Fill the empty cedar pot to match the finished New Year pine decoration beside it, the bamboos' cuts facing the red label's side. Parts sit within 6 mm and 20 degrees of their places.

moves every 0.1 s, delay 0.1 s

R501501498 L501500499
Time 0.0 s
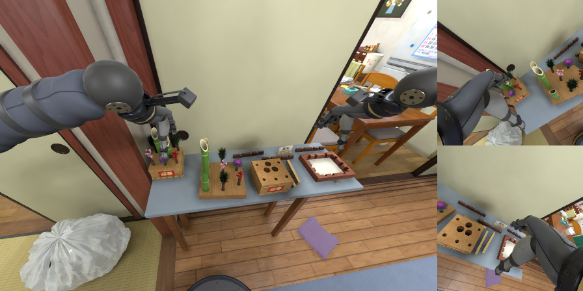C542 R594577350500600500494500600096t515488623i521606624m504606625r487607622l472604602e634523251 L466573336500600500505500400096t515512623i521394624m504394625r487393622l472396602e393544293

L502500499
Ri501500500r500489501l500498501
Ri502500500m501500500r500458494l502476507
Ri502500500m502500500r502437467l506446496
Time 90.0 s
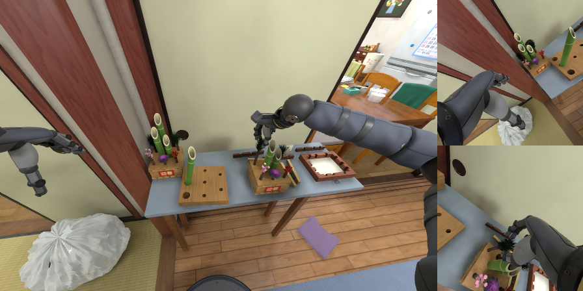C542 R545597366500600500483500598037t515519624i524570625m507572625r490541558l478541553e621558296 L412570308500600500505500400096t515512623i521394624m504394625r487393622l472396602e366557229

hold
hold
R502502499
R503504500t501506500
R503505500
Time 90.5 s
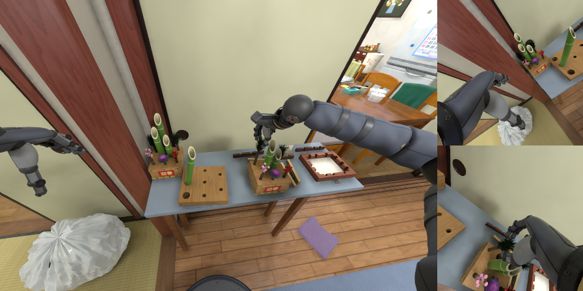C542 R545598366500600500483500598037t515519624i524570625m507572625r490541558l478541553e621559296 L412570308500600500505500400096t515512623i521394624m504394625r487393622l472396602e366557229

R502506499
R502506499
R502507499
R501507499
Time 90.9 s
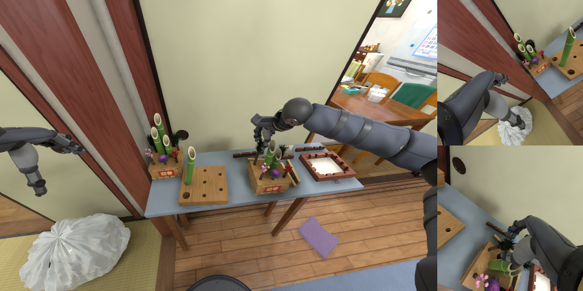C542 R546600366500600500483500598037t516520624i524570625m507572625r490541558l478541553e621560295 L412570308500600500505500400096t515512623i521394624m504394625r487393622l472396602e366557229

R501507499
R501506499e490497510
R501506499
R502506499
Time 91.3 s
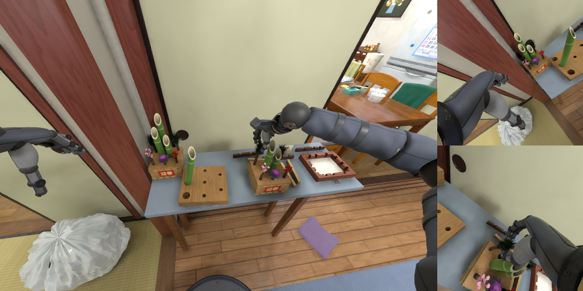C542 R546602366500600500483500598037t516520624i524570625m507572625r490541558l478541553e621560295 L412570308500600500505500400096t515512623i521394624m504394625r487393622l472396602e366557229

R502507499
R501506499
R501506499
R501507499
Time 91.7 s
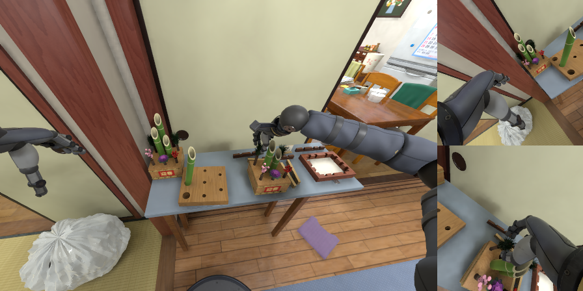C542 R546605366500600500483500598037t516520624i524570625m507572625r490541558l478541553e621561295 L412570308500600500505500400096t515512623i521394624m504394625r487393622l472396602e366557229

R501507499
R501507499
R502506499
R502506499
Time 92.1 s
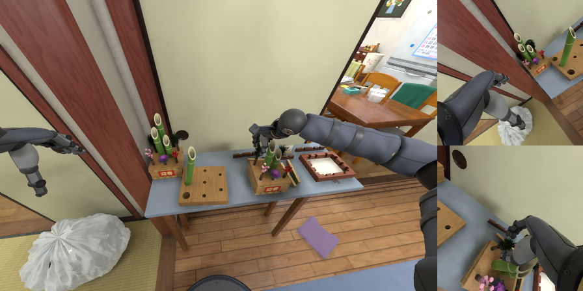C542 R546608366500600500483500598037t516520624i524570625m507572625r490541558l478541553e621562295 L412570308500600500505500400096t515512623i521394624m504394625r487393622l472396602e366557229

R502506499500500500500
R501506499
hold
hold
